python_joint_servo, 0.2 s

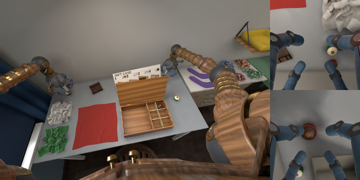R joints 49 69 -94 59 74 -75 -122, 787 -487 94, 1 0 -100, -70 71 0, 69, tips 0 -44 179, 44 0 179, 0 44 179, -44 0 179. L joints 62 79 -101 89 79 -79 -17, 696 449 187, 0 1 -100, -69 72 1, 70, tips 0 45 179, 44 0 179, 0 -45 178, -45 0 179. Torso joints 478. Base. Camera 109 -13 910, 55 -11 -83, -19 -98 0
right.servo_j([0.862, 1.208, -1.647, 1.022, 1.291, -1.311, -2.137])
right.gripper.move(0.069)
right.move_thumb(0.000, -0.044, 0.179)
right.move_index(0.044, 0.000, 0.179)
right.move_middle(0.000, 0.044, 0.179)
right.move_ring(-0.044, 0.000, 0.179)
left.servo_j([1.088, 1.379, -1.770, 1.561, 1.372, -1.375, -0.293])
left.gripper.move(0.070)
left.move_thumb(0.000, 0.045, 0.179)
left.move_index(0.044, 0.000, 0.179)
left.move_middle(0.000, -0.045, 0.178)
left.move_ring(-0.045, 0.000, 0.179)
torso.move(0.478)
base.move(0.000, 0.000, 0.000)

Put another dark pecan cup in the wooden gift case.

right.servo_j([0.825, 1.198, -1.638, 0.960, 1.292, -1.297, -2.161])
right.gripper.move(0.070)
right.move_thumb(0.000, -0.045, 0.179)
right.move_index(0.045, 0.000, 0.179)
left.move_index(0.045, 0.000, 0.179)
